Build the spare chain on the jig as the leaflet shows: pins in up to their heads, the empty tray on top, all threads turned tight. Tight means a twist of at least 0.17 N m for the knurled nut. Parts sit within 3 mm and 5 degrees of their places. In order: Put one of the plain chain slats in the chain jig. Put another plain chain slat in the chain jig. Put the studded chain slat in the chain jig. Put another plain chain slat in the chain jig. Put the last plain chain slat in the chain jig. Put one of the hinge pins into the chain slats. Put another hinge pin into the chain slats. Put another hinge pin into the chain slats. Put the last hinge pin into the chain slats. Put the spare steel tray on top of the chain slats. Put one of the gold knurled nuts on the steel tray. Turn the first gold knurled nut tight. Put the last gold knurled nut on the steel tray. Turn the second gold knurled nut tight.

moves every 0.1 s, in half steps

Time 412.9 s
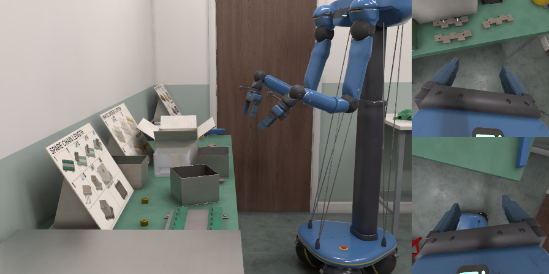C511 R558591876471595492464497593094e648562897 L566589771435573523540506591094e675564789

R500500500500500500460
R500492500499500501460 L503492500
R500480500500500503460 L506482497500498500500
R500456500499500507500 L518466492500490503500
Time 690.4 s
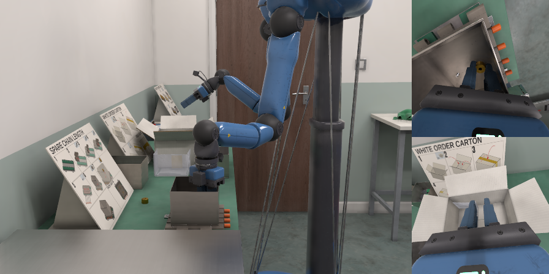C511 R469561762418557494493500600019e581565737 L498613555500600500573500432022e551562614

L499498499500606500500
L497498500500608500500
L497498500501608501500
L497498500501608501500
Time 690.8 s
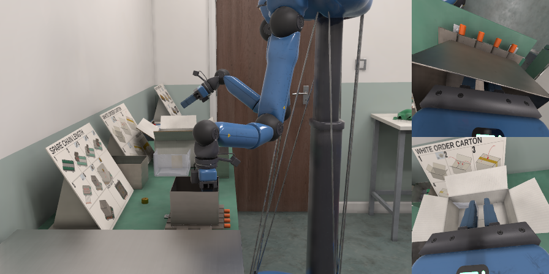C511 R469561762418557494493500600019e581565737 L498613555500600500500500400022e551562614

L497498500500608500500
L497498500500608500500
L496498502501608501500
L496498502501608501500
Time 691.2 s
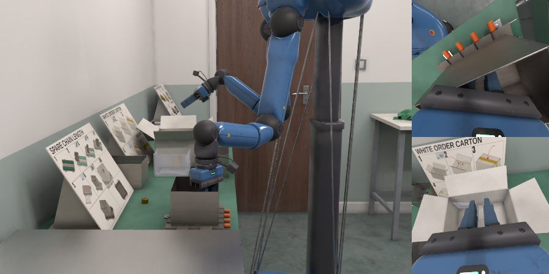C511 R469561762418557494493500600019e581565737 L498613555500600500426500433022e551562614

L497498503501610501500
L497498503501608501500
L497498503501608501500
L499498501500608500500
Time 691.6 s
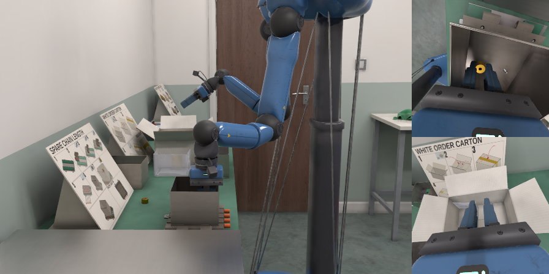C511 R469561762418557494493500600019e581565737 L498613555500600500401500511022e551562614

L499498501500604500500
L499498501500566500500
L499498501500524500500
hold
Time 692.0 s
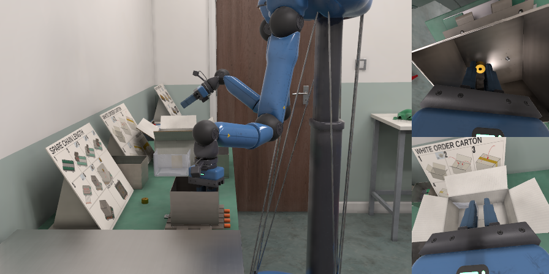C511 R469561762418557494493500600019e581565737 L498613555500600500413500549022e551562614

hold
L500498503500500500510
L500498503500500500507
hold
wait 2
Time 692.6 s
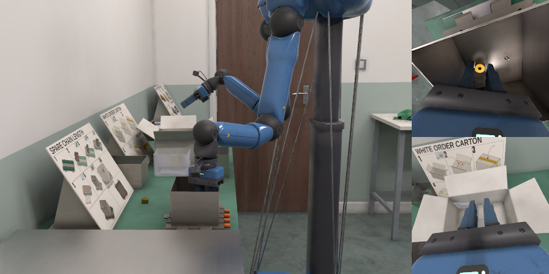C511 R469561762418557494493500600019e581565737 L498613555500600500413500549029e551562614

hold
L501500499500498500500
L501500499500484500500
L500500500500468500500
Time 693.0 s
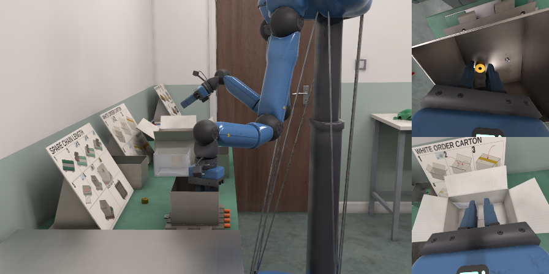C511 R469561762418557494493500600019e581565737 L498613555500600500409500541029e551562614

L500500500500440500500
L500500500500410500500
L500500500500398500500
L500500500500394500500
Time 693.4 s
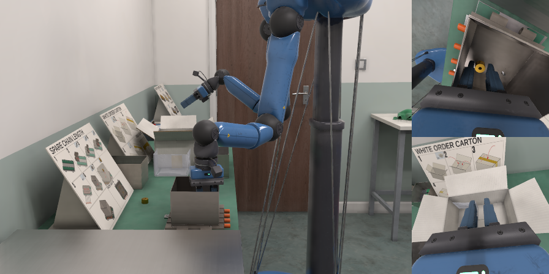C511 R469561762418557494493500600019e581565737 L498613555500600500403500475029e551562614

L500500500500394500500
L500498500500396500500
L500498500500396500500
L500500500500394500500
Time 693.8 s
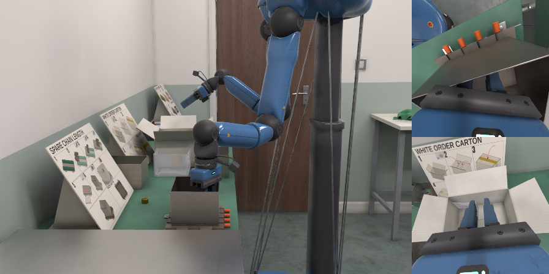C511 R469561762418557494493500600019e581565737 L498613555500600500452500412029e551562614

L500500500500394500500
L500500500500396500500
L500500500500396500500
L500500500500394500500
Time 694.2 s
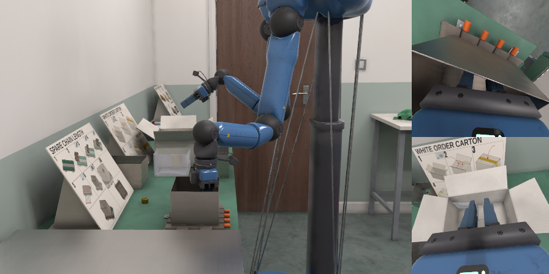C511 R469561762418557494493500600019e581565737 L498613555500600500531500405029e551562614

L500498500500394500500
L500498500501396501500
L500500500501396501500
L501500501500394500500
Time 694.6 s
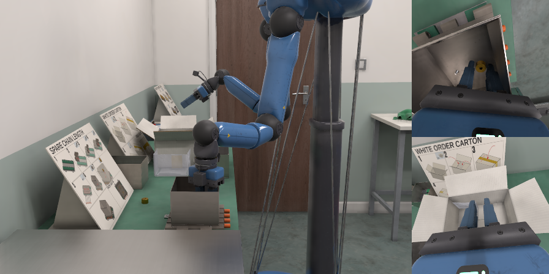C511 R469561762418557494493500600019e581565737 L498613555500600500591500457029e551562614

L501500501500394500500
L500500500500396500500
L500500500500394500500
L500498500500394500500
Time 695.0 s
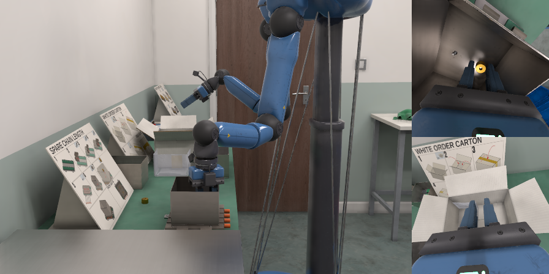C511 R469561762418557494493500600019e581565737 L498613555500600500593500537029e551562614

L500498500500396500500
L500500500500396500500
L500500500500394500500
L500500500500394500500
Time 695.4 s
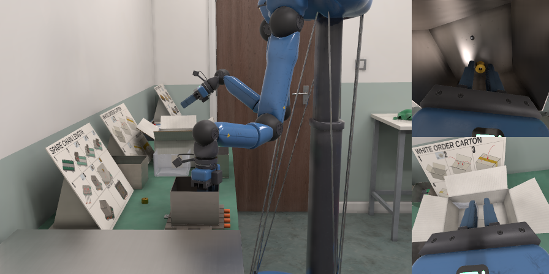C511 R469561762418557494493500600019e581565737 L498613555500600500537500593029e551562614

L500500500500396500500
L500500500500396500500
L500498500500394500500
L500498500500400500471
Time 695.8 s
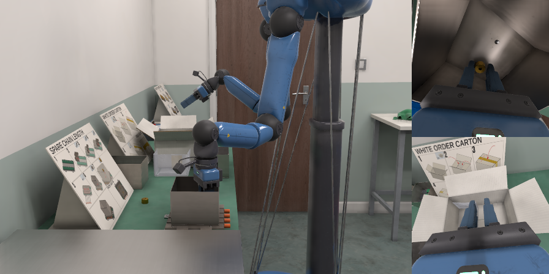C511 R469561762418557494493500600019e581565737 L498613555500600500458500591029e550562614

L500500500500436500500
L500500500500476500500
hold
hold
hold
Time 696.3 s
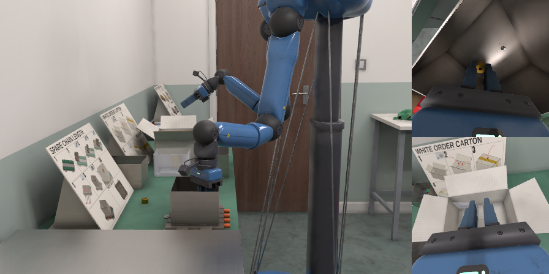C511 R469561762418557494493500600019e581565737 L498613555500600500441500581021e550562614

L501500501500506500500
L501500501500542500500
L501500501500584500500
L501500501500604500500
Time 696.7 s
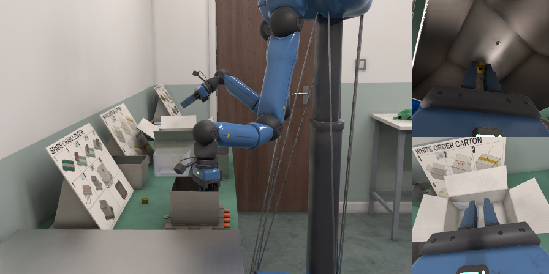C511 R469561762418557494493500600019e581565737 L498613555500600500471500596020e551562614

L500500500500608500500
L500498500500608500500
L500498500500608500500
L500498500500608500500
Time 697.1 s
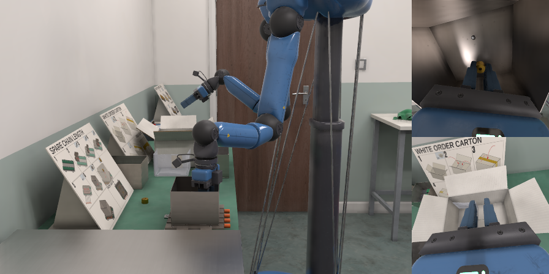C511 R469561762418557494493500600019e581565737 L498613555500600500551500586020e551562614

L500498500500608500500
L500498500500608500500
L499498499500608500500
L499498499500608500500
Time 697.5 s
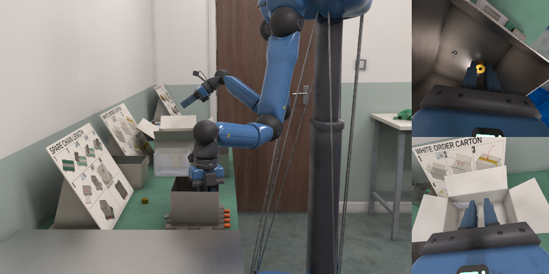C511 R469561762418557494493500600019e581565737 L498613555500600500598500519020e551562614

L499498499500608500500
L499498499500608500500
L499498499500608500500
L499498499500608500500
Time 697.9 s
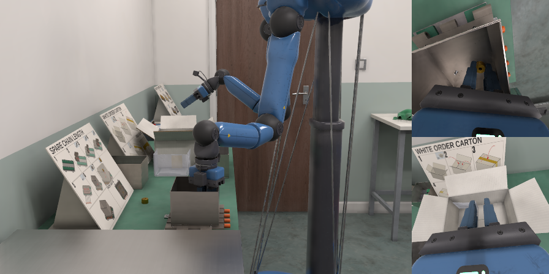C511 R469561762418557494493500600019e581565737 L498613555500600500580500440020e551562614

L497498500500608500500
L497498500500608500500
L497498500500608500500
L497498500500608500500
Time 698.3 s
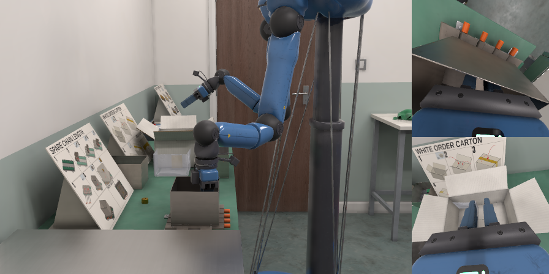C511 R469561762418557494493500600019e581565737 L498613555500600500510500400020e551562614

L496498502500608500500
L496498502501608501500
L496498502501608501500
L496498502500608500500
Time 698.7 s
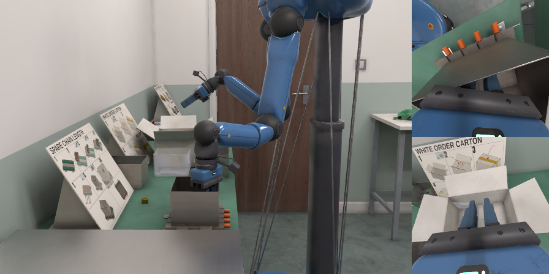C511 R469561762418557494493500600019e581565737 L498613554500600500433500426020e551562614

L497498503500608500500
L497498503500608500500
L497498503500608500500
L497498503501610501500
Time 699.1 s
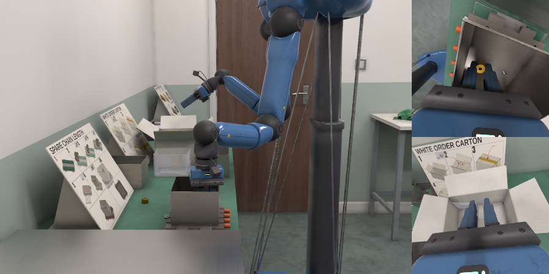C511 R469561762418557494493500600019e581565737 L498613555500600500400500500020e551562614

L499498501501604501500
L499498501500566500500
L499498501500524500500
hold
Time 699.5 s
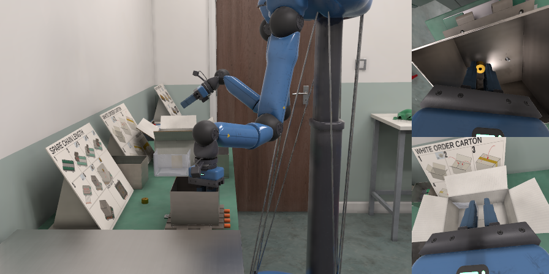C511 R469561762418557494493500600019e581565737 L498613555500600500413500549020e551562614

hold
L499498501500500500510
L499498501500500500509
hold
hold
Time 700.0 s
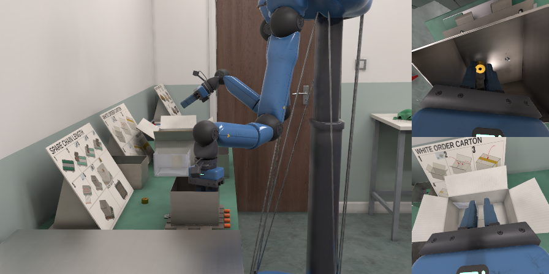C511 R469561762418557494493500600019e581565737 L498613555500600500413500549030e550562614

hold
hold
L501500501501482501500
L501500501500440500500
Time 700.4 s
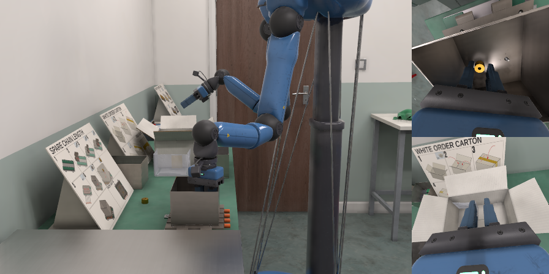C511 R469561762418557494493500600019e581565737 L497613555500600500412500547029e551562614

L501500499500406500500
L500498500500394500500
L500498500500392500500
L500500500500394500500
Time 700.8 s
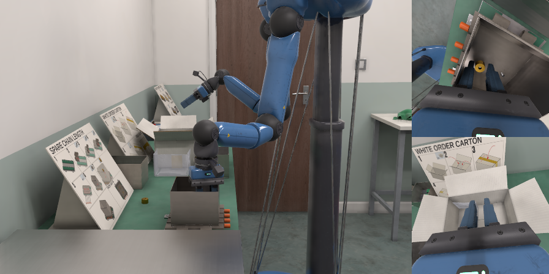C511 R469561762418557494493500600019e581565737 L498613555500600500405500469029e551562614

L500500500500394500500
L500500500501392499500
L500500500501392499500
L500500500500394500500
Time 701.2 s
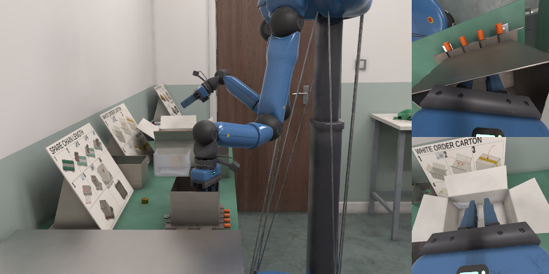C511 R469561762418557494493500600019e581565737 L498613555500600500459501409029e550562614

L501498501500394500500
L501498501500392500500
L500500500500392500500
L500500500500394500500
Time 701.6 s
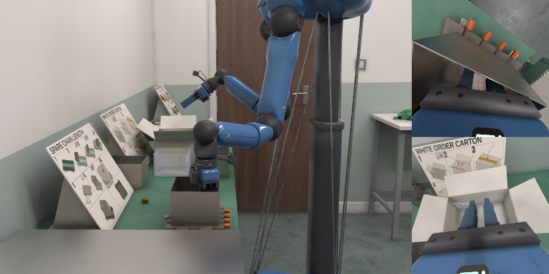C511 R469561762418557494493500600019e581565737 L498613555500600500539500408029e551562614

L500500500500394500500
L500500500500394500500
L500500500500410500500
L500498500500452500500
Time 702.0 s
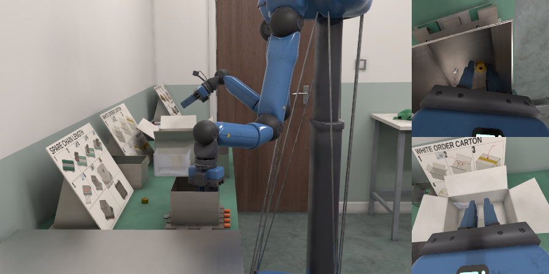C511 R469561762418557494493500600019e581565737 L498613555500600500592500462029e551562614

hold
hold
L500500500500500500471
hold
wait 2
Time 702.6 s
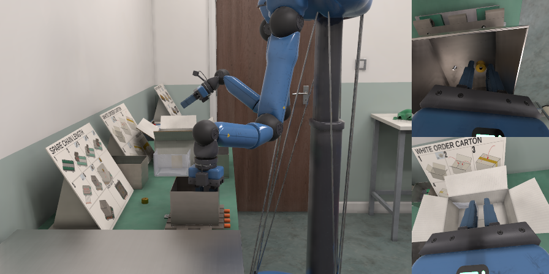C511 R469561762418557494493500600019e581565737 L498613555500600500595500467024e551562614

hold
hold
L499500501500518500500
L499500501500560500500
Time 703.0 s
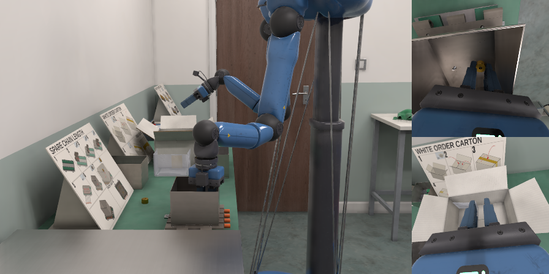C511 R469561762418557494493500600019e581565737 L498613555500600500593500462021e551562614

L499500501500594500500
L500500500500606500500
L500500500500608500500
L499500501500608500500
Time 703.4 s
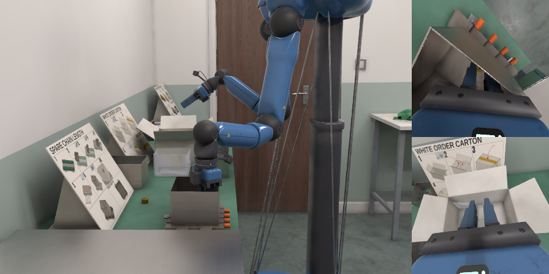C511 R469561762418557494493500600019e581565737 L498613555500600500540500408021e551562614

L499500501500608500500
L499500501500608500500
L500498500500608500500
L500498500500606500500
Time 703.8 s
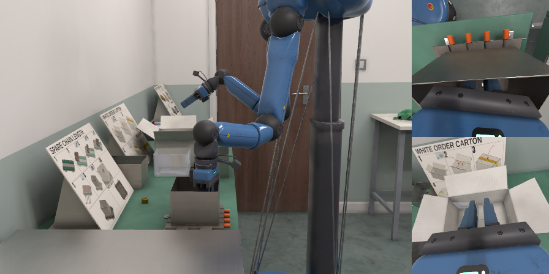C511 R469561762418557494493500600019e581565737 L498613555500600500459500409021e551562614

L500498500500606500500
L500498500500608500500
L500498500500608500500
L500498500501608501500
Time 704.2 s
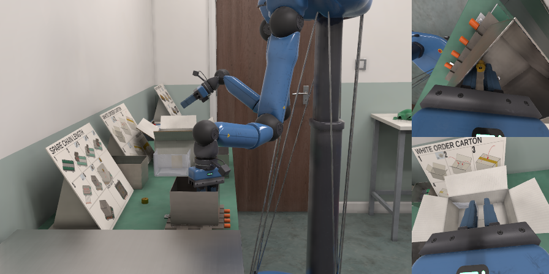C511 R469561762418557494493500600019e581565737 L498613555500600500406500467021e551562614

L500498500500610500500
L499500501500612500500
L499500501500594500500
L499500499500550500500
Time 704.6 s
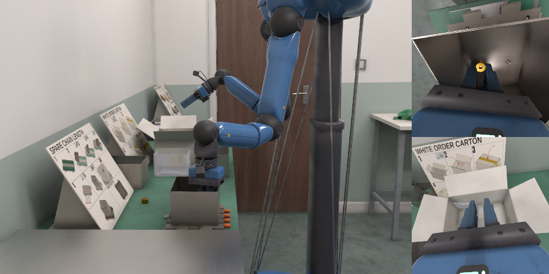C511 R469561762418557494493500600019e581565737 L498613555500600500410500543021e551562614

hold
hold
L497500500499504501510
L497500500499504501509
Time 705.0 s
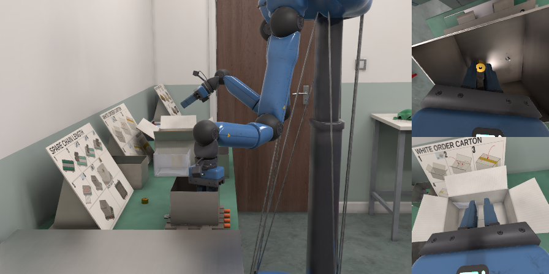C511 R469561762418557494493500600019e581565737 L498613555500600500412500547022e551562614

hold
hold
hold
L501492501
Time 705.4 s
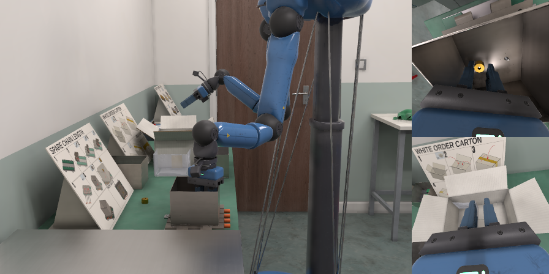C511 R469561762418557494493500600019e581565737 L497613555500600500413500549030e550562614

L503480500
L501462499
L500444500
L497430500499498501500
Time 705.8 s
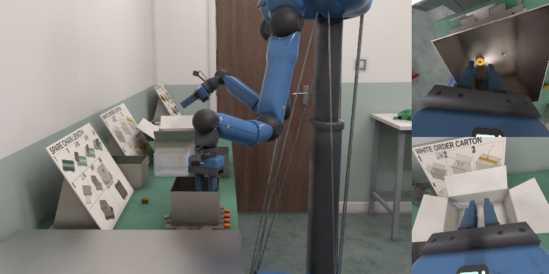C511 R469561762418557494493500600019e581565737 L498603555500600499413500548030e550561613

L496422502495496506511
L483422512491486513500
L470428524486472517500
L450438541489452520500
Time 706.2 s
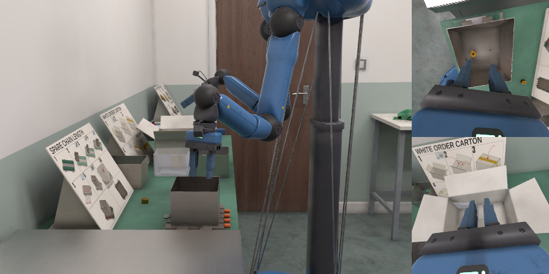C511 R469561762418557494493500600019e581565737 L493586558490599490406494534041e550562615

L433450557498436523500
L424462569506426522500
L420472573513422521500
L418482576519422518500
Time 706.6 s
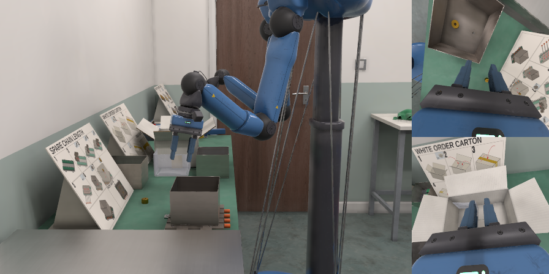C511 R469561762418557494493500600019e581565737 L475578574481597487405478477041e546562619

L418494579523422513500
L423510579526420505500
L429524576525420496500
L439546569524420486500
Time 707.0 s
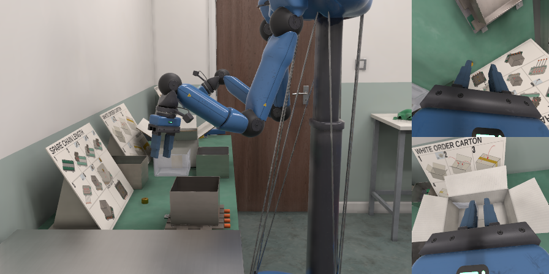C511 R469561762418557494493500600019e581565737 L459582591486599494437486423041e536559620

L448568561523418475500
L452582554516418480500
L454588550507420490500
L460584542503430497500
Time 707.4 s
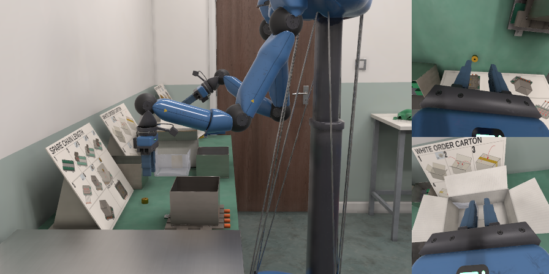C511 R469561762418557494493500600019e581565737 L448600603501600500493500400041e525554622

L469572534501444501500
L480554522501464501500
L490534510501480501500
L497516503
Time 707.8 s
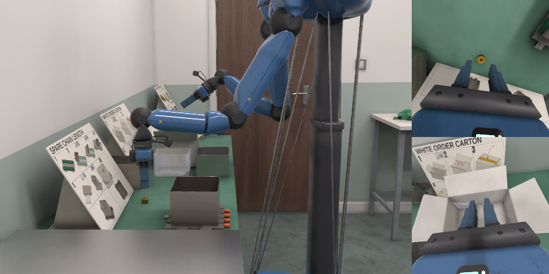C511 R469561762418557494493500600019e581565737 L444610608500600501517500401041e522553624

L500506500
hold
hold
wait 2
L501506499
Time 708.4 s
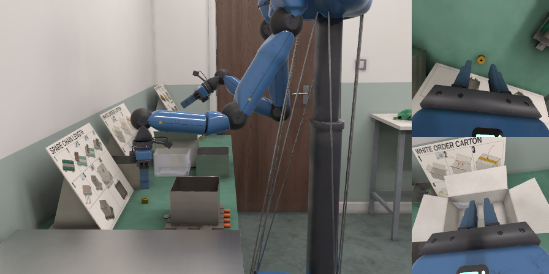C511 R469561762418557494493500600019e581565737 L444611608500600501517501401041e523553624

L500516497
L500528497499498499500
L500536497
L500538497
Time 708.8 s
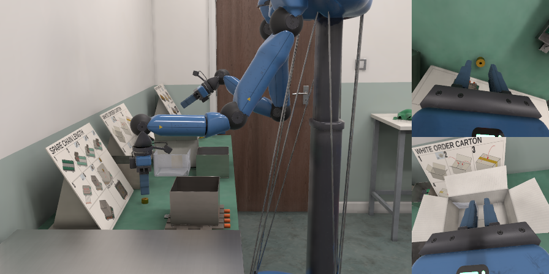C511 R469561762418557494493500600019e581565737 L444616607501600500518500402041e522552623

L503534497499500501500
L501522499
L500512500
L500504500
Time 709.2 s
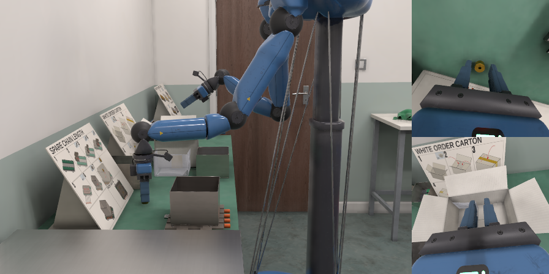C511 R469561762418557494493500600019e581565737 L444622607500600500518500402041e522552623

hold
L500500500500500500460
hold
hold
hold
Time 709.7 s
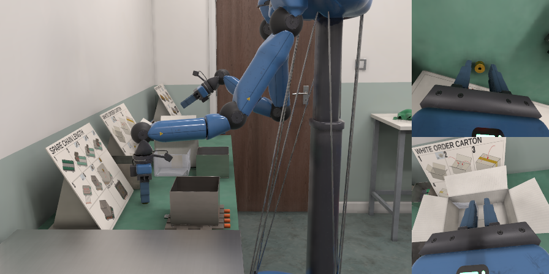C511 R469561762418557494493500600019e581565737 L444623607500600500518500402037e522552623

hold
hold
hold
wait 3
L501492499
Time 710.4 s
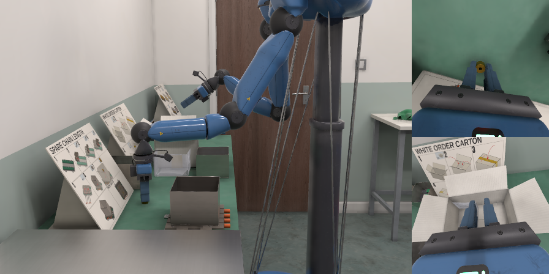C511 R469561762418557494493500600019e581565737 L444622607500600500518500402022e522552623

L501482499500498500500
L504464496500486500500
L508448491499472501500
L514436483499452501500
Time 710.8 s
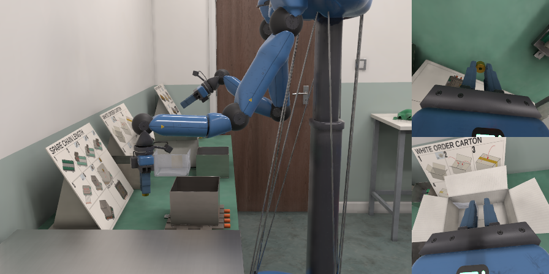C511 R469561762418557494493500600019e581565737 L446613605499600499534499406022e524553623

L518428475499434501500
L520424470499424504500
L523422467499416504500
L523422467500412503500
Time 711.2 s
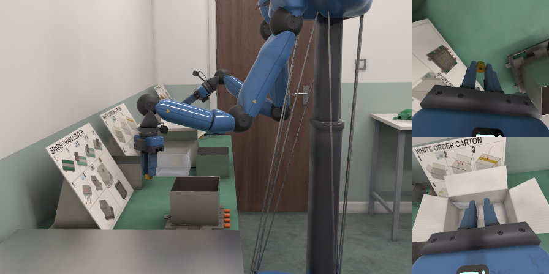C511 R469561762418557494493500600019e581565737 L450596598497600497582501443022e527555622

L523422467500414506500
L520424467501414517500
L520428464498414526500
L525440455499414527500
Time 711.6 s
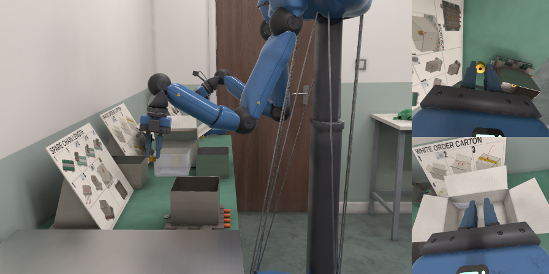C511 R469561762418557494493500600019e581565737 L455579590485599492599515506022e530556620

L532456448504416525500
L540476439508416518500
L546492433510414512500
L549504430513414509500
